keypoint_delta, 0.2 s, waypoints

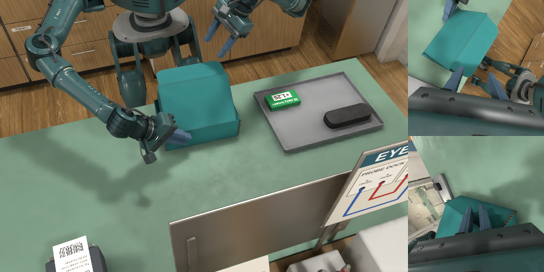R -52 868 662, 72 64 26, -62 77 -18, 14. L 35 696 861, -46 88 -9, -58 -22 78, 55. Base. Camera 926, 0 79 61, 100 0 0

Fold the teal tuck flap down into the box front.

R500500500 L431492485556534483547497472 B500500500
